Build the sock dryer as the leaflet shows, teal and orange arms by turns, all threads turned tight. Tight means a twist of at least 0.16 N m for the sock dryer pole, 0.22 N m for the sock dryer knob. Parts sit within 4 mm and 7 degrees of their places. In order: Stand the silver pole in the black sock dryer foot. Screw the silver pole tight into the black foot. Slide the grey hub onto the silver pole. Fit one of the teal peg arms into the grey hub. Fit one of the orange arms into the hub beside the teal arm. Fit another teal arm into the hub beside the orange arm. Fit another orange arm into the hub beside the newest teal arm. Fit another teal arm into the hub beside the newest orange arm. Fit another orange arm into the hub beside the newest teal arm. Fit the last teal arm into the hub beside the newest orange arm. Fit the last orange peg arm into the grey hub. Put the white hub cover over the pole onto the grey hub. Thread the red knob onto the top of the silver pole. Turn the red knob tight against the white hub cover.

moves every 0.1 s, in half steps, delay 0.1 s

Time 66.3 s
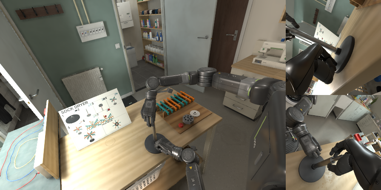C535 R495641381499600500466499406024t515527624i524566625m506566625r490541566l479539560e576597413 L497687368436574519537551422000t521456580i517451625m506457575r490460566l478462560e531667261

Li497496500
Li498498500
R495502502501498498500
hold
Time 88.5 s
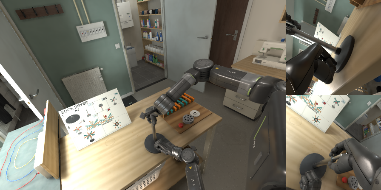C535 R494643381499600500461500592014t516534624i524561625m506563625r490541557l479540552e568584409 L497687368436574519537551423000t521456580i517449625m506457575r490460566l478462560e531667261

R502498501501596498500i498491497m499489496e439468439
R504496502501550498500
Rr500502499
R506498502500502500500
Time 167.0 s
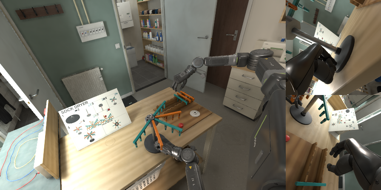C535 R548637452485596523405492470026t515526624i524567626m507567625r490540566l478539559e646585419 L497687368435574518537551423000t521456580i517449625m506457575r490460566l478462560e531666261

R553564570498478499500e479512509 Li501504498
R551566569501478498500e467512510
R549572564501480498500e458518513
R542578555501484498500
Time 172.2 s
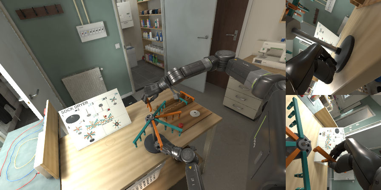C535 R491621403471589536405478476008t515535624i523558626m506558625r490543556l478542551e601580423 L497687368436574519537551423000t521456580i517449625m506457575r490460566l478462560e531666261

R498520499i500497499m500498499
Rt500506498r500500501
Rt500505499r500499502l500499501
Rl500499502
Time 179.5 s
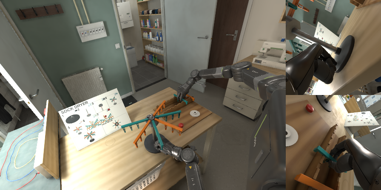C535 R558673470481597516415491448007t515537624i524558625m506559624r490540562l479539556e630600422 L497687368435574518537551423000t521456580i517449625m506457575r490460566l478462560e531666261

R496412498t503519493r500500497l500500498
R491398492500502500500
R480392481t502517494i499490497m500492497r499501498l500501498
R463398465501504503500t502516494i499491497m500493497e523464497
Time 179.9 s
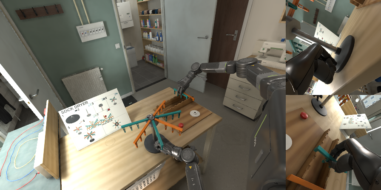C535 R557657470481597516415491448007t515537624i523558625m506558624r491540558l479540553e635595422 L497687368435574518537551423000t521456580i517449625m506457575r490460566l478462560e531666261

R449408450503506503500t502515494m500494497r499501498e519468497
R440414442505508504500t501513495i499493497m500494497r500501499l500501499e517474496
R437420439504508506500t501512496m499495498e507480499
R436424436502508505500r500502499l500501499
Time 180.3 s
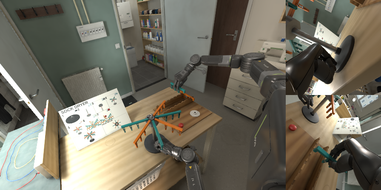C535 R548637461479596519413491452007t515536624i524558625m507559624r490541557l479541552e639588421 L497687368435574518537551423000t521456580i517449625m506457575r490460566l478462560e531666261

R434426435502508505500t502516494i498492497m499494497
R429432431504510506500t502517494m500493497
R426440428504510506500t502518493i498491497m500492496
R421450421504510506500t502519493
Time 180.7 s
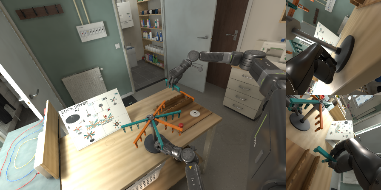C535 R536623448477595523411488457007t515536624i523558625m506559624r490543556l478542551e638585422 L497687368435574518537551423000t521456580i517449625m506457575r490460566l478462560e531666261

R419462420503510508500e457478508
R416476417503510508500
R416486417504512506500
R414498416506512507500t502517494
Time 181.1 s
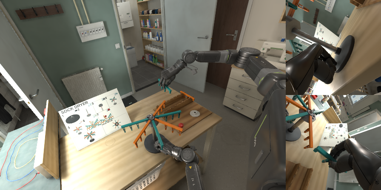C535 R520614432474593527408485463007t515536624i523558625m506559624r490543556l478542551e629581423 L497687368435574518537551423000t521456580i517449625m506457575r490460566l478462560e531666261

R414504416506512507500
R414508416503512508500e418484500
R418508417503510508500
R425520425504510506500t502516494i499492497m499493497
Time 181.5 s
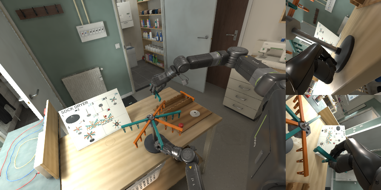C535 R503615415473591532406482470007t515536624i523558625m506558624r490543556l478542551e614578424 L497687368435574518537551423000t521456580i517449625m506457575r490460566l478462560e531666261

R436534436504508506500
R460544461503506503500
R482546481
R495530496
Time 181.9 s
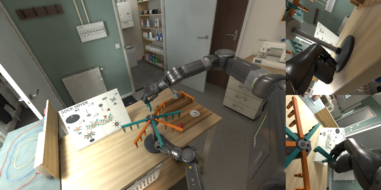C535 R490621403471589536405480474007t515536624i524558625m505559624r490543556l478542551e599580422 L497687368436574519537551423000t521456580i517449625m506457575r490460566l478462560e531666261

hold
R498500499
hold
hold
R496506498
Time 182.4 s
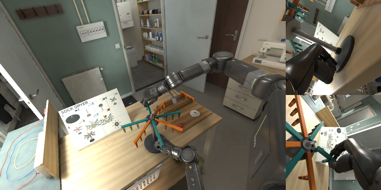C535 R490625402471589537405480475007t515536624i524558625m505559624r490543556l478542551e598582422 L497687368435574518537551423000t521456580i517449625m506457575r490460566l478462560e531666261

R497512497
R497514497
R498512499
R502508501
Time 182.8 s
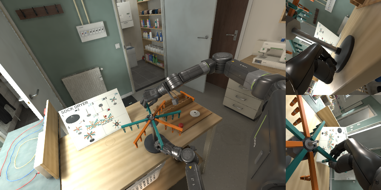C535 R490627402471589536405480475007t515536624i524558625m505559624r490543556l478542551e598583422 L497687368435574518537551423000t521456580i517449625m506457575r490460566l478462560e531666261

R506506500
R502506501496502494500
R495510502493504486500
R490514504490504483500
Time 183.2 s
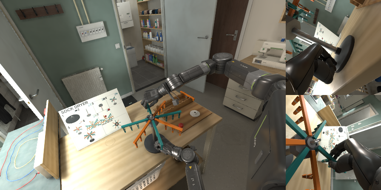C535 R491629402474590535405482476007t515536624i524558625m505559624r490543556l478542551e598584423 L497687368435574518537551423000t521456580i517449625m506457575r490460566l478462560e531666261

R488516502490502483500e473488493
R492516503492502488500e481490494 Le501500498
R495514502493500491500
hold
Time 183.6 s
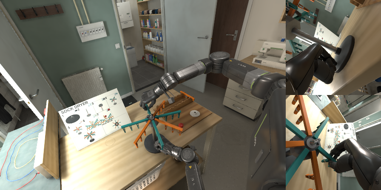C535 R489632403484594530403490479007t515536624i524558625m505559624r490543556l478542551e594581421 L497687368435574519537552423000t521456580i517450625m506457575r490460566l478462560e531665261

R496498498
hold
hold
hold
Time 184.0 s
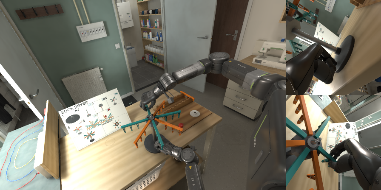C535 R489633403485595528403491478007t515536624i524558625m505559624r490543556l478542551e593581421 L497687368435574518537551423000t521456580i517449625m506457575r490460566l478462560e531666261

hold
R513500501500514500500t501508498i499496499m500496499
R530500502500528500500t501500500i500499500m500499500
R542500498500536500500t500499500i500501500m500501500
R548500494500534500500t500499500i500501500m500502500
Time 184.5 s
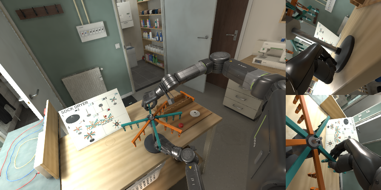C535 R493633403489595530401491490009t515535624i524559625m506559625r490543556l478542551e594582421 L497687368436574518537551423000t521456580i517449625m506457575r490460566l478462560e531666261

R549500488501534498500t499499500i500502500m500503500
R546498483501534498500t499498500i500502500m500504500
R540498478500536500500t499493500i500506499m500506500r500499504l500499503
R530494480500532500500t500492500i500507499e488490497
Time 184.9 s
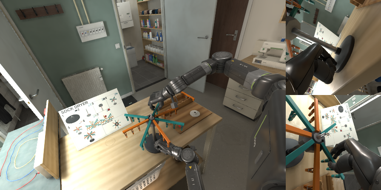C535 R503633401496595532401491514015t515532624i524562626m506562625r490543556l478542551e597582422 L497687368435574518537551423000t521456580i517449625m506457575r490460566l478462560e531666261

R515478485501520498500r500498507l501498506
R505458498t500498500i500502500m501502500
R512448518499496497500r500500503l500500503
R529444540498490499500r500500502l500500502
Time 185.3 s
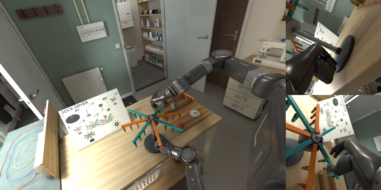C535 R507628399500595532404491526027t515526624i524568625m506567625r490541563l479539557e596579422 L497687368435574518537551423000t521456580i517449625m506457575r490460566l478462560e531665261

R551462565498482499500r500500502l500500502
R566484580498476499500l501499502
R577498589498474499500
R577504589498474499500r500499501
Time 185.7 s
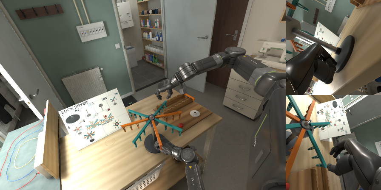C535 R518622413497595531401492513026t515526624i524568625m507567625r490541565l479539559e613578424 L497687368435574518537551423000t521456580i517449625m506457575r490460566l478462560e531665261

R576508588498474499500
R574514588500474500500
R574524588500474500500
R572532587498474499500
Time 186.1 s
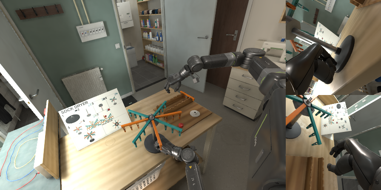C535 R533624431491595529400492495026t515526624i524568625m507567625r490540566l479539559e637582422 L497687368435574518537551423000t521456580i517449625m506457575r490460566l478462560e531665261

R569540583499474497500
R567548583501474498500
R564554579501476498500
R565558577500476500500
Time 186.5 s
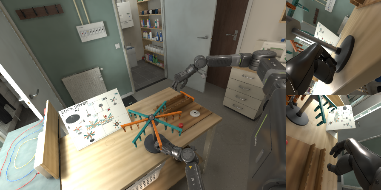C535 R548633448487596526403493478026t515526624i524568625m507567625r490540566l479539559e648586418 L497687368435574518537551423000t521456580i517449625m506457575r490460566l478462560e531665261

R564562575498476499500
R564564575498478499500
R561564576501478498500
R561564576501476498500
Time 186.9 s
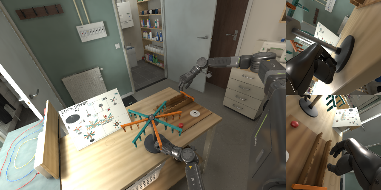C535 R561646464483596522407492463026t515526624i524568625m507567625r490540566l479539559e650588417 L497687368435574518537551423000t521456580i517449625m506457575r490460566l478462560e531665261

R558568572500476500500e451518518
R552574563500480500500
R535578545501488498500
R520584526501494498500
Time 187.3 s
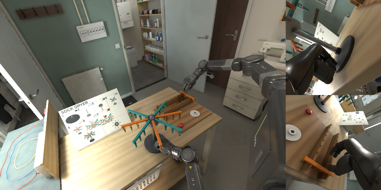C535 R572660477480596519414492450026t515526624i524568625m507567625r490540566l479539559e641592421 L497687368435574518537551423000t521456580i517449625m506457575r490460566l478462560e531666261

R505572509e465546505
R499552502e481540499
R498526499501500498500
hold
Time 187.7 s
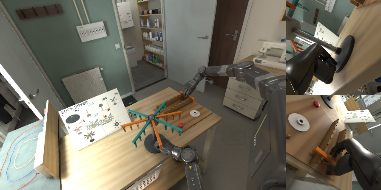C535 R574673480480596519414492449026t515526624i524568625m507567625r490540566l479539559e633601422 L497687368435574518537551423000t521456580i517449625m506457575r490460566l478462560e531666261

R498498499
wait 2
Rt500505500i500496500m500495500
R498500499499498502500i500490500m500491500
Rm500496500
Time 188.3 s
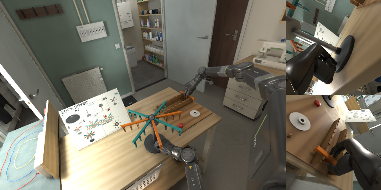C535 R574674480481596519414493449025t515527624i524567625m507567625r490540566l479539559e633601422 L497687368435574518537551423000t521456580i517449625m506457575r490460566l478462560e531666261

R496500498500500500500t500504500i500496500m500496500
Rt500504500i500498500m500497500
Rt500504500i499501500
Rt501504499i499497500
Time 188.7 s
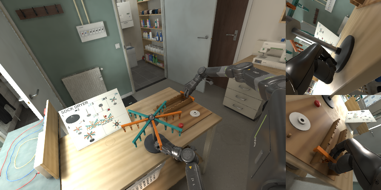C535 R574674480480596518415492448012t515533624i524559625m507560625r490540566l479539559e632602422 L497687368435574518537551423000t521456580i517449625m506457575r490460566l478462560e531666261

Rt502516494i498491497m499493496r500501498l500501498
Rt503526489i498486495m499488494r500500497l501500497
R498494499t503523490m499489494
R498478499t502522491r500500497l501500497
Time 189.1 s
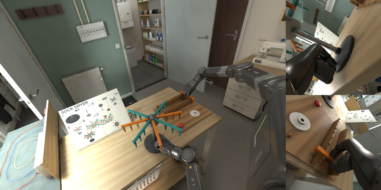C535 R574674480480596518415492448007t515536624i523558625m506558624r490541564l479539558e632602422 L497687368435574518537551423000t521456580i517449625m506457575r490460566l478462560e531666261

R498456499t502520492r500500497
R498428499t502519493i498489496m499490496l500500498
R497410497t502517493i498490496m499491496r500500497l500500498
R488396488t502516494i498491497m500492497l500500498
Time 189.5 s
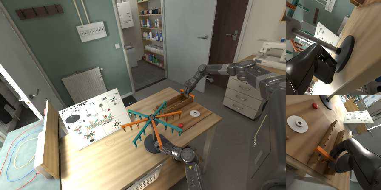C535 R574666480480596518415492448006t515536624i524557625m506558624r490540561l479539555e635598421 L497687368435574518537551423000t521456580i517449625m506457575r490460566l478462560e531666261

R473394476500502500500t501514495i498492497m500493497r500501497l500501498 Li501504498
R453404458501506503500t501513496l500501498 Li501504498
R435420442502508505500t501512496i498493498m499494497 Li501504498
R425430431502508505500t501512496r500501499l500501499 Li501504498
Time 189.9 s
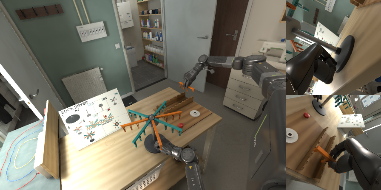C535 R570646475480596519414492450007t515536624i524557625m506558625r490541558l479540552e643592420 L497687368435574518537551423000t521456580i517449625m506457575r490460566l478462560e531666261

R421434430502508505500t501512496i499494498m500495498 Li501504498
R423438431502510505500r499501499l500501499 Li501504498
R423438431502510505500r499501499
R421438430502508505500t501511497
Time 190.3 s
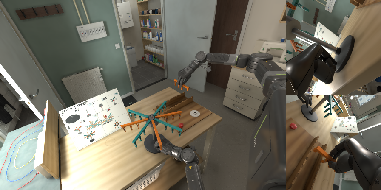C535 R555633462478595523411490455007t515535624i523557625m506558625r490542557l478541551e646589419 L497687368435574518537551423000t521456580i517449625m506457575r490460566l478462560e531666261

R421442430503508503500
R418448426502510505500
R416454426502510505500t501510497i499495498r500501499e466486514
R415462423502510505500t501509497m499496498e456486512
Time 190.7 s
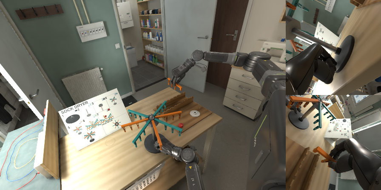C535 R539621447476594526409488461007t515535624i524557625m507558625r490542556l478542551e642587420 L497687368435574518537551423000t521456580i517449625m506457575r490460566l478462560e531666261

R412468421504510506500e444484513
R412482420502510505500e440490514
R411488419502510505500t501511497e429492514
R409498418502510505500t502513496i499494498m500495498e424494511
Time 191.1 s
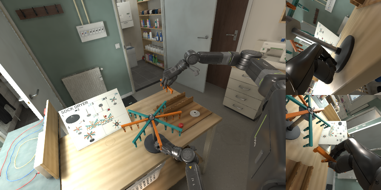C535 R522615432475592530407486467008t515535624i523557625m506558625r490543556l478542551e632584423 L497687368435574518537551423000t521456580i517449625m506457575r490460566l478462560e531666261

R409504418504512506500t502514495i499493498m500494497e414492507
R409508416504512506500
R411508419504510506500t501513496
R418520426502510505500
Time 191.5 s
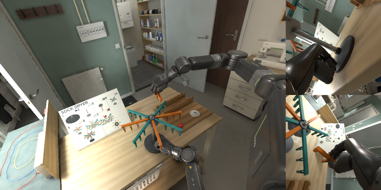C535 R505615415474590534405483473007t515535624i524557625m506558625r490543556l478542551e614583424 L497687368435574518537551423000t521456580i517449625m506457575r490460566l478462560e531666261

R432532439502508505500
R458544461t501512496m500495498
R481546483501502503500t501511497i499494498
R495530496t501510497
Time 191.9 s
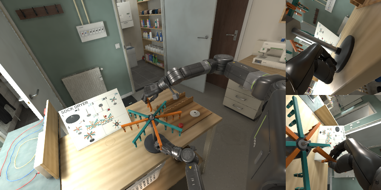C535 R491621403473589537404480478007t515535624i524557625m506558625r490543556l478542551e599586423 L497687368436574519537551423000t521456580i517449625m506457575r490460566l478462560e531666261

R499512497t501509497i499495498m500496498
Rm500496499
Rt501508498i499496499m500497499
Rt501509498
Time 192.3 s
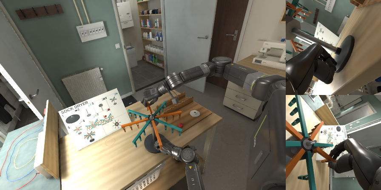C535 R491625403473589537405480478008t514534624i524557625m507558625r490543556l478542551e598589423 L497687368435574518537551423000t521456580i517449625m506457575r490460566l478462560e531666261

R496498498501502498500t501510497i499495498m499495498
R494498500501506498500t501509497i499495498m499496498
R493502497500508500500t501506498i499496499m500497499
R494508498t501505499i499497499r500500501l500500501
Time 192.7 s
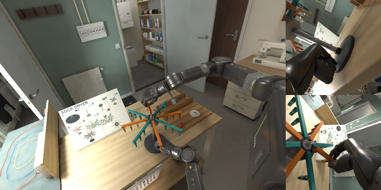C535 R490625403474589538404480480008t514535624i524557625m506558625r490543556l478542551e597588422 L497687368435574518537551423000t521456580i517449625m506457575r490460566l478462560e531666261

R496512498t501507498i499496499e498502499
R498512499e500498500 Li501503498
R500508500t501507498i500497499
R504506500t501505499m499498499
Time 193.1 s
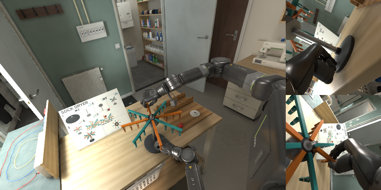C535 R490627403474589538404480482008t515534624i523557625m507558625r490543557l478542551e596589422 L497687368435574518537551423000t521456580i517449625m506457575r490460566l478462560e531666261

R504504500498500495500r500499501l501499501
R499508502494502489500t501504499r500499502
R492512503492504483500i499498499l501499502
R490516502491504481500m500499499r500500502
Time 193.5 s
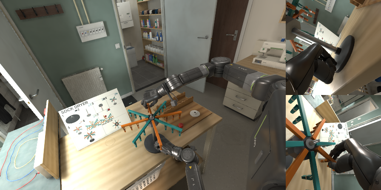C535 R491629403478590537403483483009t515534625i524557625m506558625r490542558l478541552e596589422 L497687368435574518537551423000t521456580i517449625m506457575r490460566l478462560e531666261

R491516501492504483500l500500502
R493516501492502488500t501507498i500497499m500498499l500500501
R496512500494500493500t501509497i499496498m500496498r500500499l500500499
Rt501511496i499494498m500495498r500501498l500501498
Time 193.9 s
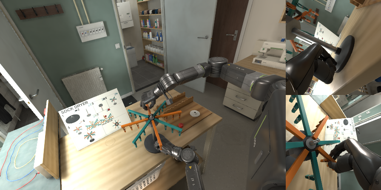C535 R490632403489594531401493486009t515534624i523557625m506558625r490542560l478540554e592588421 L497687368435574518537551423000t521456580i517449625m506457575r490460566l478462560e531666261

Rt501511497r500501497
Rt501515495i499492498m500493497l500501498
Rt502517494i498491497m499492496
Rt502516495m499493497r500500499
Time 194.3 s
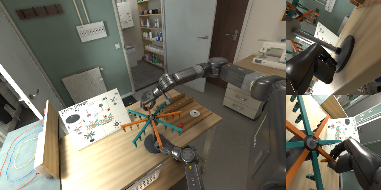C535 R490633403490595530401494486007t515535624i524557625m507558625r490543557l478541552e591588421 L497687368435574518537551423000t521456580i517449625m506457575r490460566l478462560e531666261

Rt502514495i499493497
Rt501512496i499493498m500494498
R498500499t501509498i499495499m500496499
R498502499t500503500i499499500m500499500
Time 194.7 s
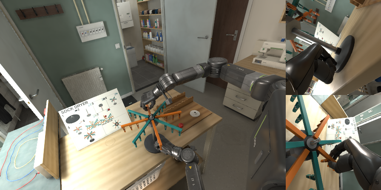C535 R490633403490595530401494486007t515535624i524557625m506558625r490543556l478542551e591588421 L497687368435574518537551423000t521456580i517449625m506457575r490460566l478462560e531666261

Rt500499500i500501500m500500499
Rm500501499
R498498499t500499499i500502499m500502499
Rt500498500i500503500m500503500
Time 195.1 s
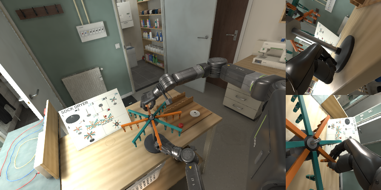C535 R490634403490595530401494486010t515533625i523558626m506559625r490543556l478542551e591588421 L497687368435574518537551423000t521456580i517449625m506457575r490460566l478462560e531666261

Rt500494500i500508500m500506501r500499502l500500501
Rt500494500i500508500m500507500r500500504l501498503
R499492497m500505500r500499504l501498505
R499474497m500503500r500497504l500499503
